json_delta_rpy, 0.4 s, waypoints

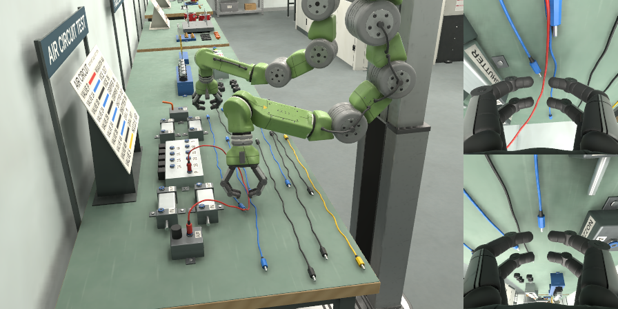R 459 -517 48, -2 -37 -93, 100 -6 0, 20, tips 18 -18 130, 18 18 131, -18 17 131, -18 -18 131. L 436 252 48, 4 34 -94, -98 19 3, 20, tips 18 18 130, 18 -18 130, -18 -18 131, -18 18 131. Base. Camera 613 1318 709, -12 -89 -44, -99 15 -4

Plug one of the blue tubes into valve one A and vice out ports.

{"right": {"position": {"x": 0.9, "y": 0.7, "z": 0.2}, "rotation": {"roll": 0.1, "pitch": -0.4, "yaw": 1.0}, "thumb": {"thumb_x": 0.0, "thumb_y": -0.1, "thumb_z": 0.0}, "index": {"index_x": 0.0, "index_y": -0.1, "index_z": -0.1}, "middle": {"middle_x": 0.0, "middle_y": 0.1, "middle_z": 0.0}, "ring": {"ring_x": 0.0, "ring_y": 0.8, "ring_z": -0.1}}, "left": {"position": {"x": 8.2, "y": -3.5, "z": 1.9}, "rotation": {"roll": -6.5, "pitch": 3.3, "yaw": -23.5}, "thumb": {"thumb_x": 0.0, "thumb_y": 0.2, "thumb_z": 0.0}, "index": {"index_x": 0.0, "index_y": -0.1, "index_z": -0.1}, "middle": {"middle_x": 0.0, "middle_y": -0.1, "middle_z": -0.1}, "ring": {"ring_x": 0.0, "ring_y": 0.4, "ring_z": -0.1}}, "base": {"forward": 0.1, "left": 0.0, "turn_left": 0.0}}
